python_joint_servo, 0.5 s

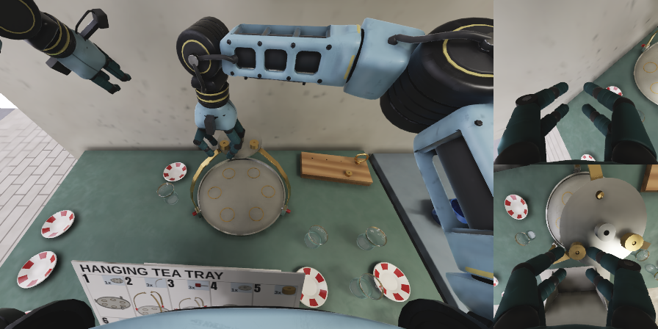R joints 112 3 -99 79 -68 87 -8, 440 63 301, 0 0 -100, -14 -99 0, 30, tips 19 -23 131, 19 23 131, -19 23 131, -19 -23 131. L joints 103 67 -79 103 77 -79 81, 579 327 409, 64 0 -77, -54 -71 -45, 21, tips 19 18 131, 19 -18 131, -19 -18 131, -19 18 131. Torso joints 681. Base. Head 0 52. Camera 129 2 634, 61 0 -79, 0 -100 0
right.servo_j([1.946, 0.056, -1.720, 1.386, -1.181, 1.520, -0.136])
right.gripper.move(0.030)
right.move_thumb(0.019, -0.023, 0.131)
right.move_index(0.019, 0.023, 0.131)
right.move_middle(-0.019, 0.023, 0.131)
right.move_ring(-0.019, -0.023, 0.131)
left.servo_j([1.802, 1.175, -1.380, 1.801, 1.340, -1.378, 1.415])
left.gripper.move(0.021)
left.move_thumb(0.019, 0.018, 0.131)
left.move_index(0.019, -0.018, 0.131)
left.move_middle(-0.019, -0.018, 0.131)
left.move_ring(-0.019, 0.018, 0.131)
torso.move(0.681)
base.move(0.000, 0.000, 0.000)
head.move(-0.001, 0.909)

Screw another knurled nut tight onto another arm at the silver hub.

right.servo_j([1.929, 0.075, -1.699, 1.401, -1.204, 1.537, -0.356])
right.move_thumb(0.018, -0.024, 0.131)
left.move_thumb(0.019, 0.019, 0.131)
left.move_index(0.019, -0.019, 0.131)
left.move_middle(-0.019, -0.019, 0.131)
